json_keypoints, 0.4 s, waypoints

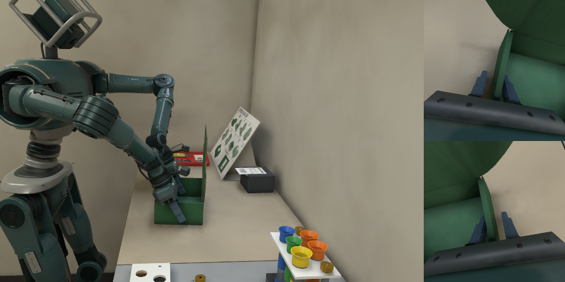R 495 -149 884, 48 3 -88, 8 -100 2, 32. L 467 82 881, 48 5 -88, 10 -100 0, 32. Base. Camera 617 -1209 1403, -3 97 -24, 100 5 5
{"right": {"points": [437.2, -151.9, 989.0, 492.9, -122.8, 883.5, 497.2, -174.7, 884.3]}, "left": {"points": [409.8, 76.1, 986.4, 469.5, 56.2, 881.0, 464.3, 108.0, 881.1]}, "base": [0.0, 0.0, 0.000]}

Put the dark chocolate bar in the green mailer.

{"right": {"points": [465.7, -183.0, 1076.8, 487.9, -145.6, 960.4, 493.9, -210.0, 958.8]}, "left": {"points": [426.6, 109.5, 1068.5, 454.6, 76.7, 950.9, 447.4, 148.1, 951.2]}, "base": [-0.2, -0.1, 0.000]}
